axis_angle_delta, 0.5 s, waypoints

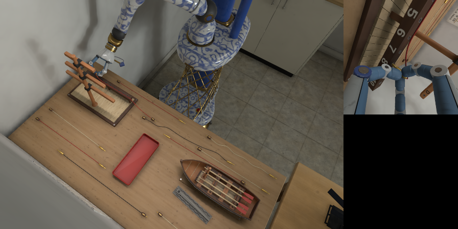R 567 -334 89, 84 -1 -54, 54 2 84, 3, tips 0 -7 129, 10 4 133, -10 4 133. Base. Camera 1037 388 1152, -42 -22 -88, -55 83 6

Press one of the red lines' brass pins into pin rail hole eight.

position: 0.0 0.0 -0.5; rotation: 0.63 0.20 -0.75 0.4; gripper: 0.0; thumb: 0.0 0.0 0.0; index: -1.0 -0.3 -0.6; middle: 1.0 -0.3 -0.7
base: 0.0 0.0 0.0
